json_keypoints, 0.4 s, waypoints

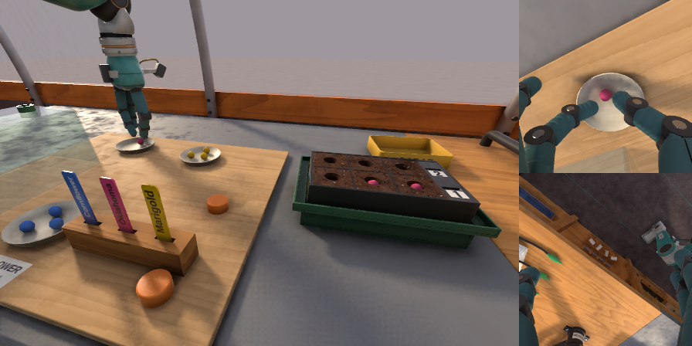R 166 -523 224, 0 0 -100, -71 70 0, 126, tips 0 -75 146, 12 74 147, -12 74 147. L 580 433 45, 0 0 -100, -44 -90 0, 40, tips 0 16 145, 12 -69 147, -12 -14 146. Base. Head 18 29. Camera 191 28 207, 83 27 -48, 31 -95 0
{"right": {"points": [166.2, -522.7, 343.6, 218.3, -573.9, 223.6, 114.3, -471.3, 223.6], "thumb": [0.0, -74.9, 145.6], "index": [11.5, 73.7, 146.7], "middle": [-11.5, 73.7, 146.7]}, "left": {"points": [580.0, 433.3, 165.3, 566.5, 406.1, 45.4, 592.8, 460.5, 45.3], "thumb": [0.0, 15.7, 145.5], "index": [11.5, -69.3, 146.6], "middle": [-11.5, -14.3, 146.2]}, "base": [0.0, 0.0, 0.000], "head": [0.318, 0.498]}

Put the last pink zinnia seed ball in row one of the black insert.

{"right": {"points": [166.2, -522.9, 343.3, 218.4, -574.1, 223.3, 114.3, -471.5, 223.3], "index": [11.5, 73.6, 146.8], "middle": [-11.5, 73.6, 146.8]}, "left": {"points": [578.4, 431.4, 150.3, 566.0, 404.4, 30.2, 592.1, 459.2, 30.5], "thumb": [0.0, 16.2, 145.5], "index": [11.5, -68.6, 146.2], "middle": [-11.5, -14.6, 146.3]}, "base": [0.0, 0.2, 0.000], "head": [0.316, 0.497]}
